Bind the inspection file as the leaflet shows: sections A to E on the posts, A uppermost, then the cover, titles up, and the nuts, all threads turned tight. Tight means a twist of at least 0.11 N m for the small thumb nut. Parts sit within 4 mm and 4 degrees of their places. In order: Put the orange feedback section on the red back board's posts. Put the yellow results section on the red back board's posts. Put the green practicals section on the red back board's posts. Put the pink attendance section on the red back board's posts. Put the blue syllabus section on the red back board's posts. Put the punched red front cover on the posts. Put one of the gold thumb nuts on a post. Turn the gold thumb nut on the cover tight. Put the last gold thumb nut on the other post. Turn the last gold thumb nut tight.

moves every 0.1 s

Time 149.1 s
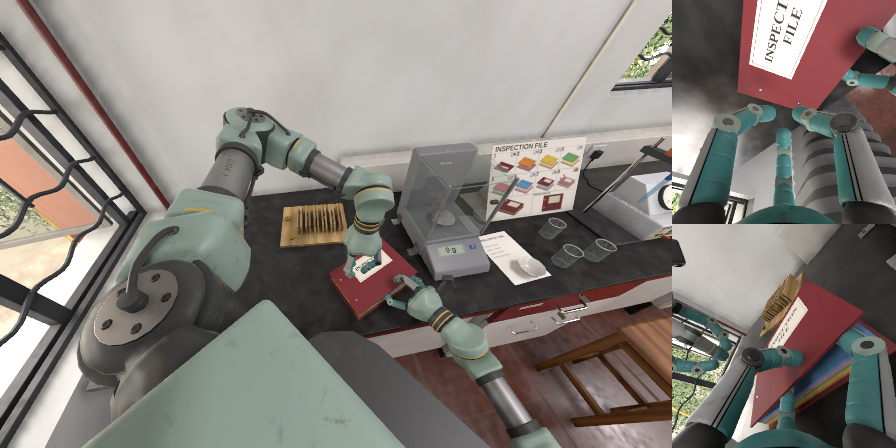C546 R543645343446511583516599498059t500516631i538529647m462529647e589628225 L514630339491599489599508489024t500520647i517490647m483490646e456549362 E543545

R500497499
hold
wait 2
R499497498501500499500
hold
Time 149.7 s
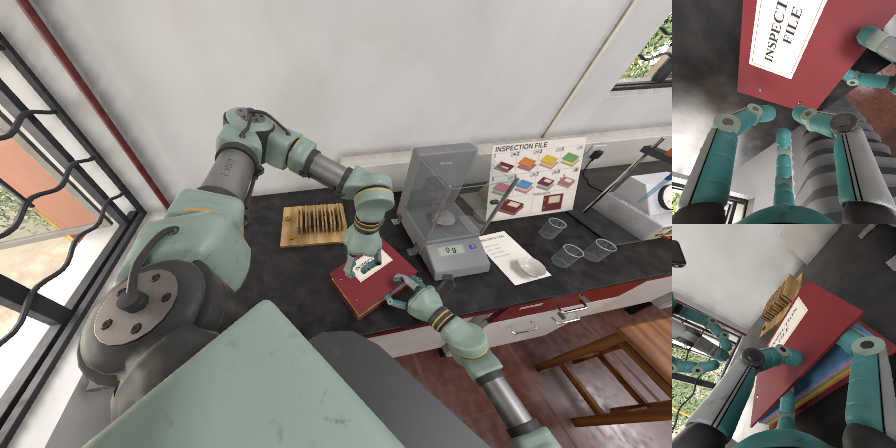C546 R543644343446511583517599498059t500515631i538529647m462529647e589628225 L514630339491599489599508489024t500520647i517490647m483490646e456549362 E543545

R499496497502500497500
R498495497503501496500
hold
R498496497502500497500
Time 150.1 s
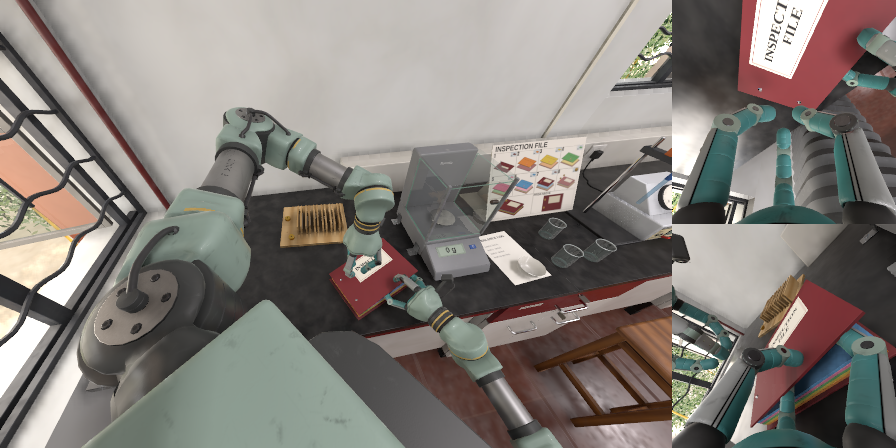C546 R543644342447511584521598500059t500516631i538529647m462529647e590627224 L514630339491599489599508489024t500520647i517490647m483490646e456549362 E543545

hold
hold
hold
hold
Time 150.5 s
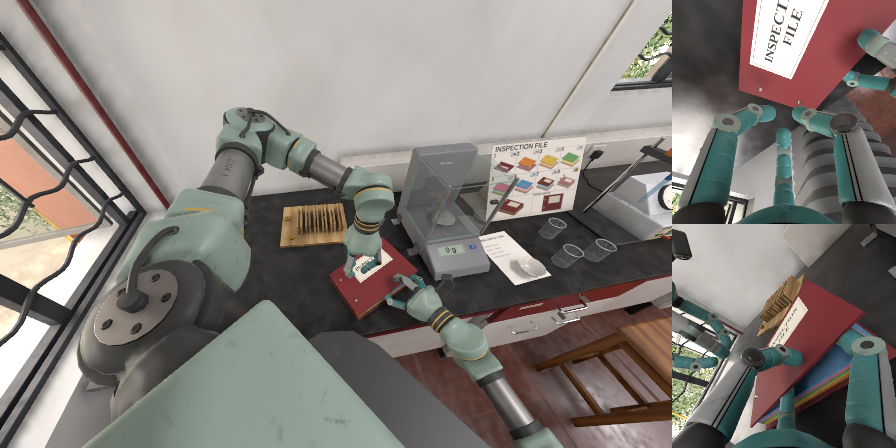C546 R543643342447511584522598501058t500515631i538529647m462529647e590627224 L514630339491599489599508489024t500520647i517490647m483490646e456549362 E543545

Rt500482515i513508500m487508500
Rt500476517i515508499m484508499
Rt500476517i517505499m482505499
Rt500479510i518503497m489502498
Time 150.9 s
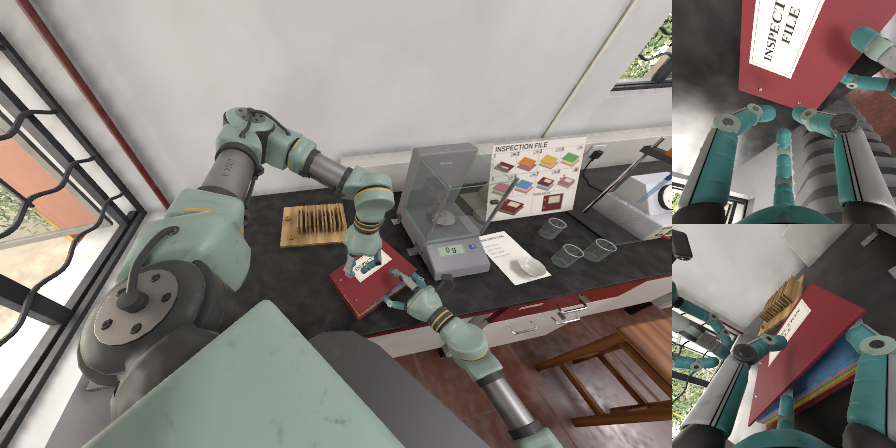C546 R543643342447511584522598501073t500493647i552536647m447535647e590627224 L514630339491599489599508489024t500520647i517490647m483490646e456549362 E543545

R500498499i515499497m497499499
Rt500494502i508497498m503497500
Rt500497502i496494501m509496501
Ri491494502m508497501
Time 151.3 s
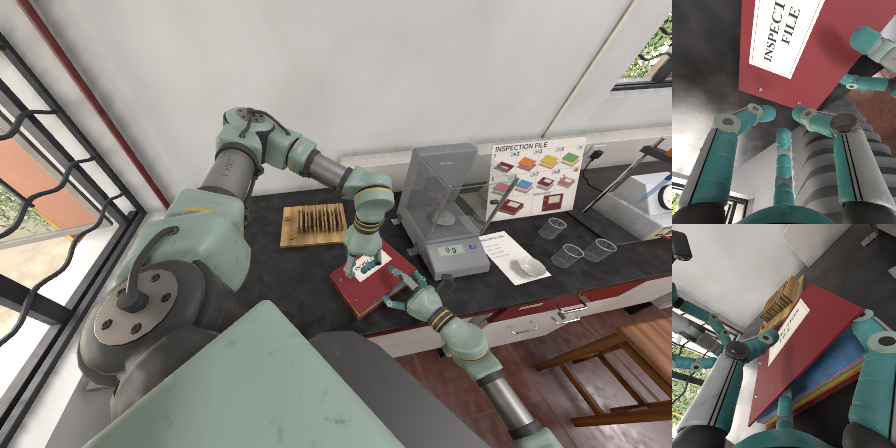C546 R543643342447511584522598501080t500484651i561533645m450532647e590627225 L514630339491599489599508489024t500520647i517490647m483490646e456549362 E543545

Rm504500500
Rm500501500
Rm498501500
Rm498501500
hold
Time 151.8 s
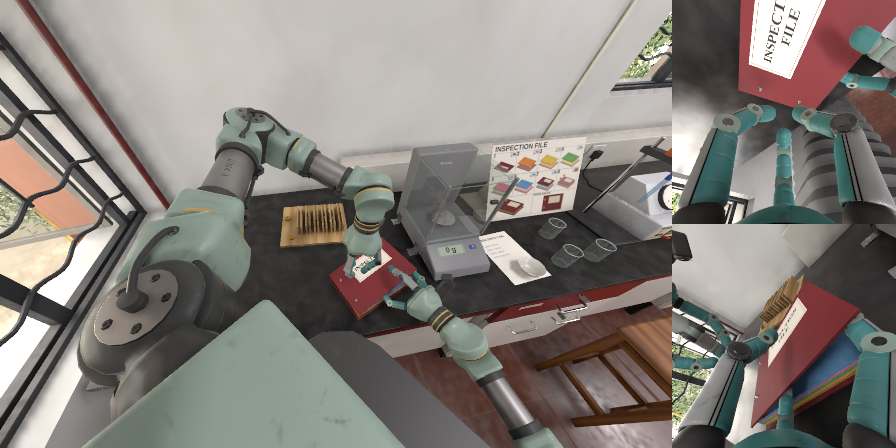C546 R543643342447511584522598501076t500483652i555530646m451533647e590627225 L514630339491599489599508489024t500520647i517490647m483490646e456549362 E543545

hold
R501498496 L494501505500501500500t500505500i504497500m496498500
R503498493 L487503514501502499500
R506498488 L475507527501504499500m496498500
R509498485 L464510538502506498500t500502500i502499500
